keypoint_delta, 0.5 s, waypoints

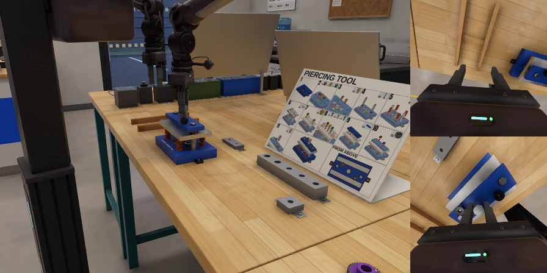R -72 255 1019, 0 100 0, -22 0 -98, 25. L -200 213 1284, 1 100 0, 59 0 -81, 60. Base. Camera 403, 0 33 94, 100 1 0

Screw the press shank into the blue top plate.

R499501500520499463481499537 L500500500 B500500500
